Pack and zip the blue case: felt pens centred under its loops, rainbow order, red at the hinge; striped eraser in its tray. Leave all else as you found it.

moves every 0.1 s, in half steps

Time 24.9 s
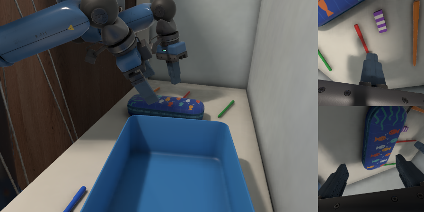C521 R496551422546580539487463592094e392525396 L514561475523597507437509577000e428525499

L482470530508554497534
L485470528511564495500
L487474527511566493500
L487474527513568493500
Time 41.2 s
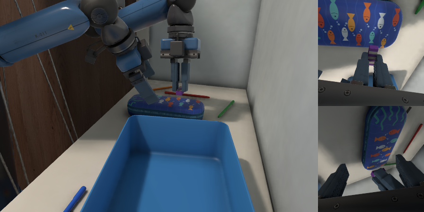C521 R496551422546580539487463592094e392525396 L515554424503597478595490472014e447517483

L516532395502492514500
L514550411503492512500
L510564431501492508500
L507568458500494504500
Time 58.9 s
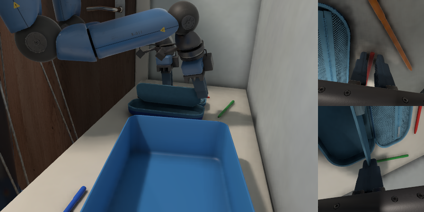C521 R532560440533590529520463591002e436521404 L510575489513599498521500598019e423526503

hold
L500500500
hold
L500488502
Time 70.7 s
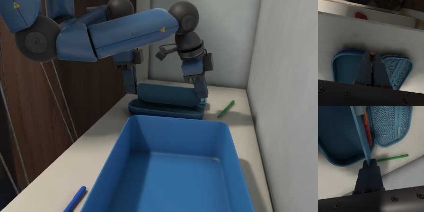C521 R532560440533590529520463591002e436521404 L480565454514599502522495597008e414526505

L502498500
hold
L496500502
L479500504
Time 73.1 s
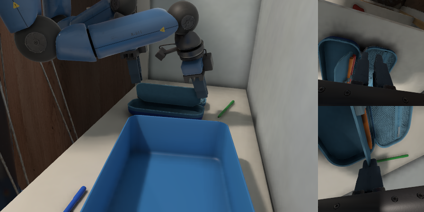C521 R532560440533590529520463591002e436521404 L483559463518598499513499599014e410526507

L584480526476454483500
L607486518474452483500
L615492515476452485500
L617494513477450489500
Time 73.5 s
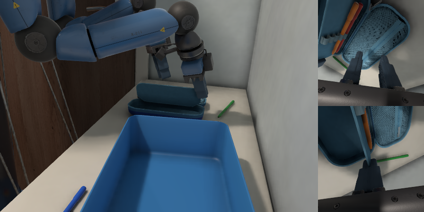C521 R532560440533590529520463591002e436521404 L508556469533594489474520594034e416526503

L615494515476450495500
L613494515478454501500
L613494515479456510500
L611496515480458518500
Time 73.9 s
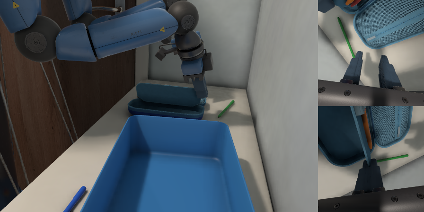C521 R532560440533590529520463591002e436521404 L533555472533593485442533575034e436523499

L607498512479462524500
L600504509481468526500
L588510508483474524500
L570524502488478521500
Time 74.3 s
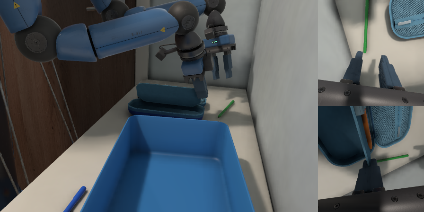C521 R532560440533590529520463591002e436521404 L555557474519596478421528554034e462512497

L553536496492484517500
L531538491495492509500
L515534492498496502500
L505520493
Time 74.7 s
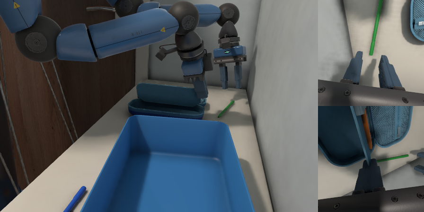C521 R532560440533590529520463591002e436521404 L561565473514596476416524548034e473504497

L500506496500500500500
hold
hold
L500514496500500500489
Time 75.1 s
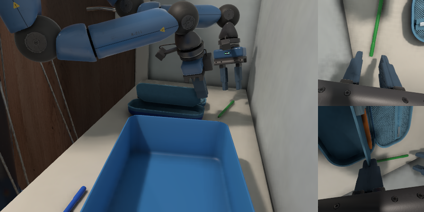C521 R532560440533590529520463591002e436521404 L561566473514596476416524548034e474504497

L501532494
L503538492
L505536491
L503528492500498500493
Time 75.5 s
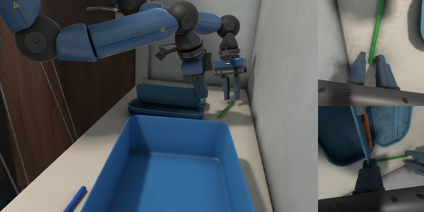C521 R532560440533590529520463591002e436521404 L562574471514596476415524548019e476502496

L501518494500498500477
L500510496
hold
L498504500
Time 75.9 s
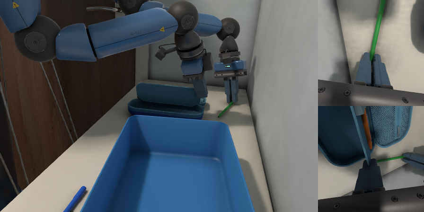C521 R532560440533590529520463591002e436521404 L562575470514596476415524547008e477501495

L498500500
L498480502
L496456504500504498500
L491440509503516494500
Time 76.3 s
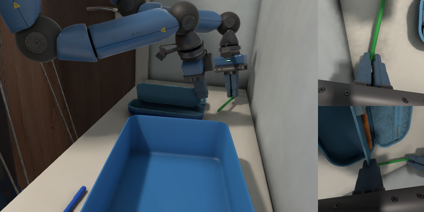C521 R532560440533590529520463591002e436521404 L562571471515596476416525548008e475503496

L483436512505528491500
L476446513510544487500
L472458515514556483500
L468464514514562481500
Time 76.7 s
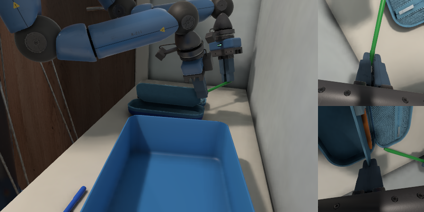C521 R532560440533590529520463591002e436521404 L557559474517596478438528574008e468508497

L466470514514566481500
L464474514516566482500
L462478512516564482500
L461482510518564484500
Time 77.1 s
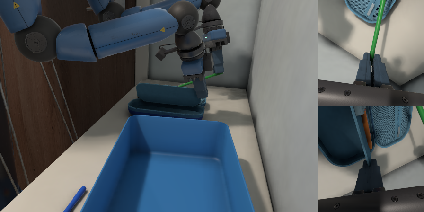C521 R532560440533590529520463591002e436521404 L548552477521596480492522597008e459514498

L461484508518566484500
L457486505518566484500
L455488503518564484500
L452490501518566484500
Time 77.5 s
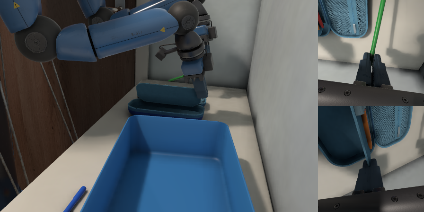C521 R532560440533590529520463591002e436521404 L539549478524595482543506590008e450519499

L448492498518566484500
L444494494518566484500
L441496491518564486500
L439500489517566488500
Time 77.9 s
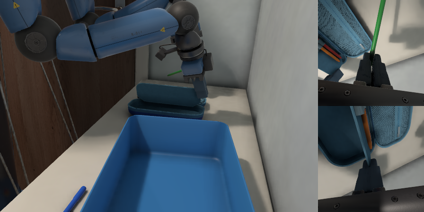C521 R532560440533590529520463591002e436521404 L526548477527595483581488558008e439523500

L437502487517566488500
L435502485517566488500
L434502482517566488500
L436502483517566490500
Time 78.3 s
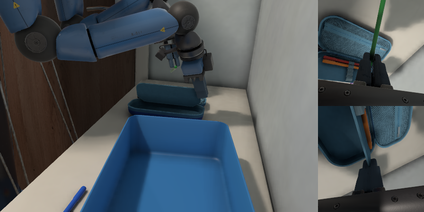C521 R532560440533590529520463591002e436521404 L513548473527595482596475515008e426525501

L437504485517566492500
L437504485517566492500
L437502485517568492500
L439500485517568492500
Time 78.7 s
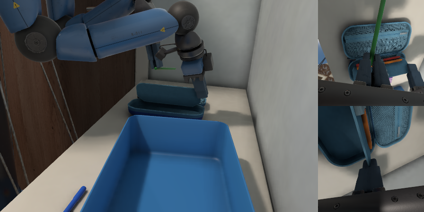C521 R532560440533590529520463591002e436521404 L497549470524595482585470456008e415526504

L443500485517566494500
L443502485517566494500
L443502487515568494500
L445502488513568495500
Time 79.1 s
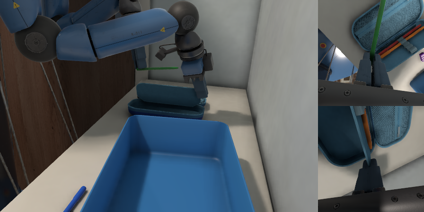C521 R532560440533590529520463591002e436521404 L484549467519596482549475417008e408526507

L445502486513568495500
L445504484513568495500
L446508482512568497500
L448516476510562497500
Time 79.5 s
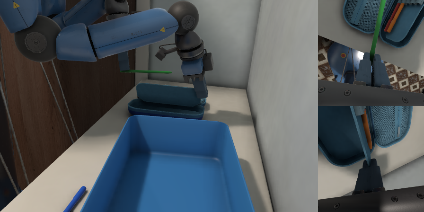C521 R532560440533590529520463591002e436521404 L472551463514598484500483401008e403525511

L453524472508554497500
L469526474504532498500
L486526478500510500500
L496524481500502500500
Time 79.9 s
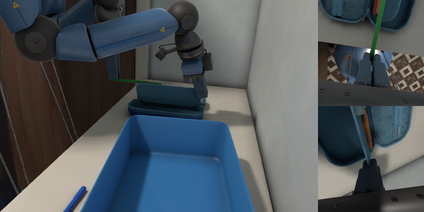C521 R532560440533590529520463591002e436521404 L467557457511598484480486403008e401525515

L498518484500502500500
L502510486500502500500
L505504489500504502500
L509502493
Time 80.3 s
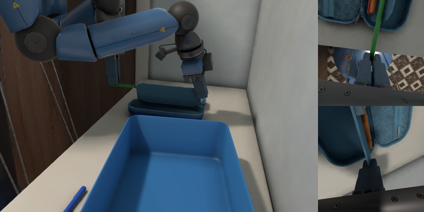C521 R532560440533590529520463591002e436521404 L467559455510598484478487403008e403525514

L515500496
L517500496
L517500496
L510498497
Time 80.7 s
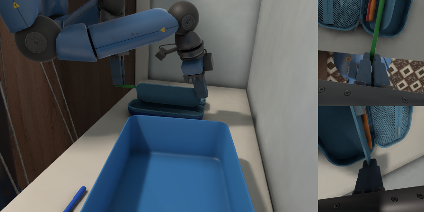C521 R532560440533590529520463591002e436521404 L471559454510598484478486403008e405525511

hold
hold
hold
L512500497
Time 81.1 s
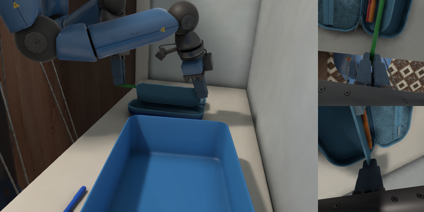C521 R532560440533590529519463591002e436521404 L471559454510598484478486403008e406526511

L525500495500498498500
L531500493
L533500492
L527500493
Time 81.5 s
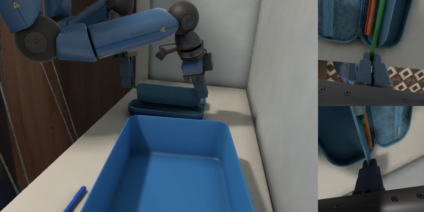C521 R532560440533590529520463591002e436521404 L477559452511598484479487403008e410526507

L519498496500500500510
L508498499500500500506
hold
hold
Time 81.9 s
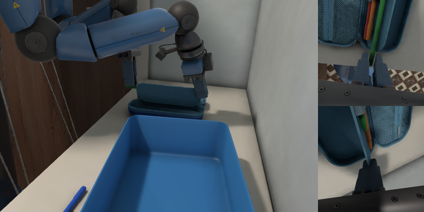C521 R532560440533590529520463591002e436521404 L480559452511598484479487403014e412526506

L500500500
hold
L498500502
L479500504
L461498508
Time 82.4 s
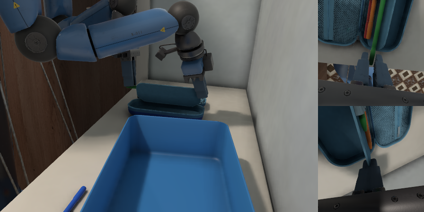C521 R532560440533590529520463591002e436521404 L478559452511598484479487403014e411526507

L459498509
L469502511
L486510517
L506516521
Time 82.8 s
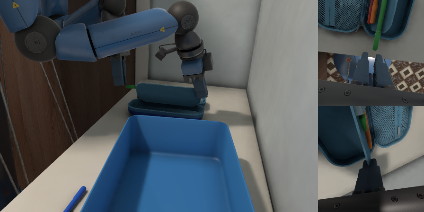C521 R532560440533590529520463591002e436521404 L471560455511598484479487403014e405525511

L523512513
L534502502
L543498495
L547498493
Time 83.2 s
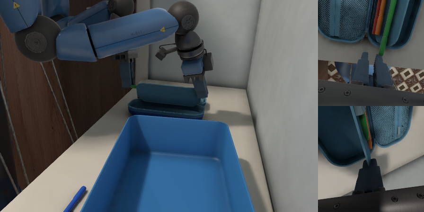C521 R532560440533590529520463591002e436521404 L479561456511598484479487403014e408526508

L541498495
L531498495
L517498496
hold
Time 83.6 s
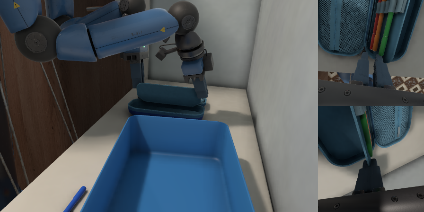C521 R532560440533590529520463591002e436521404 L485561455511598484479487403014e414526504

hold
hold
L487488509500498500500
L474478517498494500508
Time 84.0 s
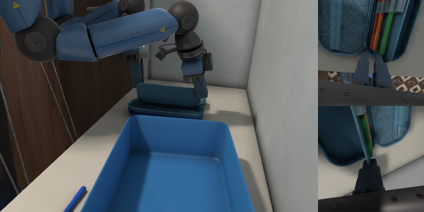C521 R532560440533590529520463591002e436521404 L484560455511598484479487403014e413526505

L476478513498480500500
R500498500498500500500 L487482505496462502500
R500496504490500503500 L492484501492446501500
R501496506481500504500 L494484499492436501500
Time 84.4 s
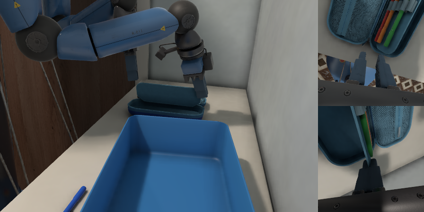C521 R532560440533591526520467592002e436520405 L481556457515598484506483402022e409526508

R503496508477500505500 L496484500490434501500
R503496510477500505500 L494484499488432501500
R501496510477500505500 L494486499486432500500
R501496510477500505500 L496488498484432500500
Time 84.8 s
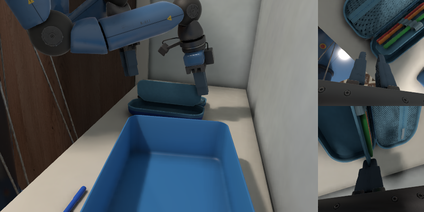C521 R532559442529595511521482596002e441518410 L480553457522596485548476416022e406526510

R501498508477500505500 L498490498484432500500
R501498508479500504500 L496492498482434502500
R501500506488500503500 L496494500480434500500
L496496500480434500500
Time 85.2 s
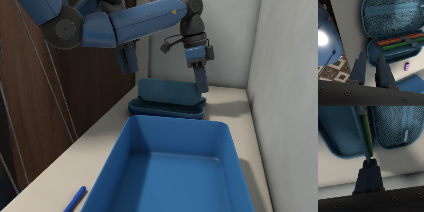C521 R533559444526597495521499598002e445515414 L479550457530594485586466461022e404525513

L496498498478434499500
L498498498476434499500
L498500498476434499500
L498502500474436499500
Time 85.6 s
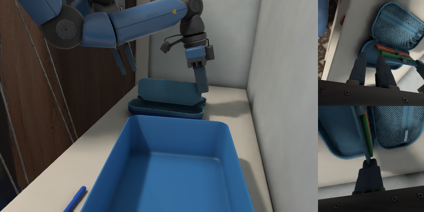C521 R533559444526597495521499598002e445515414 L478550456538591486592464514022e402524516

L496504500472436499500
L496506498472436499500
L496508498470438499500
L496510498468438496500
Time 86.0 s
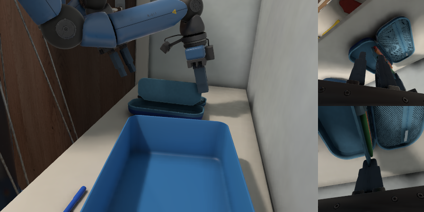C521 R533559444526597495521499598002e445515414 L477552456546588487573471562022e399523520

L494512499468438496500
L496514498466440498500
L498516498468446498500
L502518496472454497500
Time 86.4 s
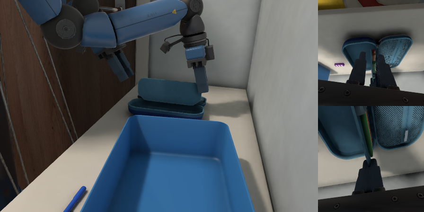C521 R533559444526597495521499598002e445515414 L477555456553584488536490593022e399522525

L517520494480470498500
L531520493490484499500
L535518492496494500500
L531514493498500500478
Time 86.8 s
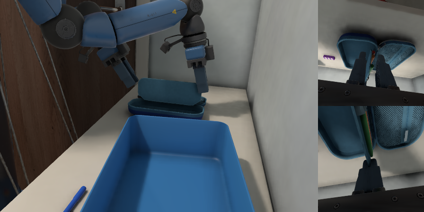C521 R533559444526597495521499598002e445515414 L481559454556582489521499598022e400523522

L517508496500500500500
L504502498
hold
hold
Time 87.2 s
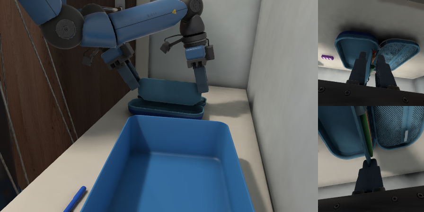C521 R533559444526597495521499598002e445515414 L484560454556582489521499598022e400524521

hold
hold
hold
hold
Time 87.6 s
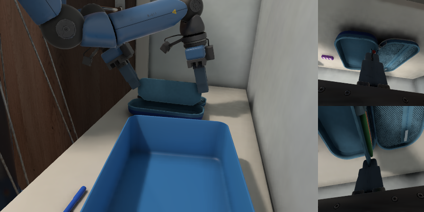C521 R533559444526597495521499598002e445515414 L484560454556582489521499598002e400524521

hold
R500500500500500500516
hold
hold
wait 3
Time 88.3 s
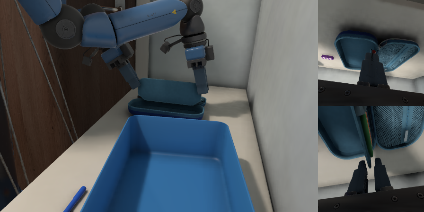C521 R533559444526597495521499598018e445515414 L484560454556582489521499598002e400524521

R502488498
R508468497 L500498500
R508450485502506498500
R498442462504516496500
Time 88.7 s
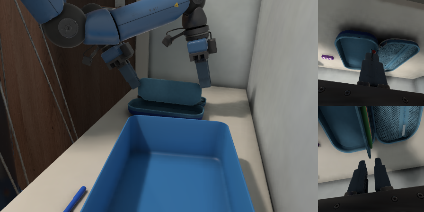C521 R534554443526596496521499598018e447514414 L484560454556582489521499598002e400524521

R481448433507528495516
R462466407509540493500
R452482394511550489500
R448492389513554489500
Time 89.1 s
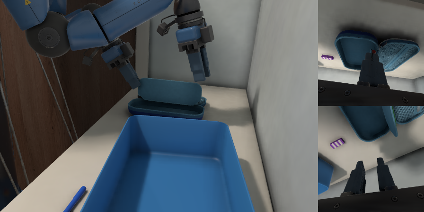C521 R527544423531595494549489587033e438519406 L484560454556582489521499598002e400524521

R446496389513554491500
R444498391513556491500
R442500391513558491500
R440500391511558491500
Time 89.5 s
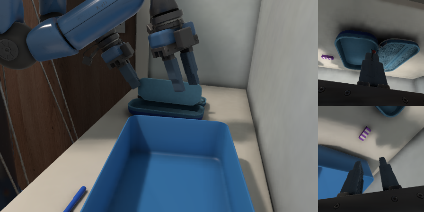C521 R514543399534593491579477557034e423524398 L484560454556582489521499598002e400524521

R440500391511560491500
R440500391513562491500
R440500391513564491500
R440500391511566493500
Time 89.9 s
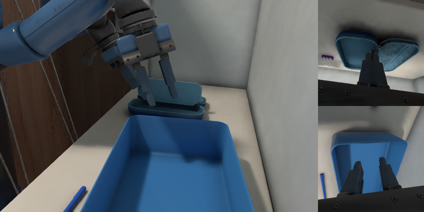C521 R501543375535592484594467512034e411526396 L484560454556582489521499598002e400524521

R440502391511568493500
R440504391513568493500
R440506389513570495500
R444506387512572497500
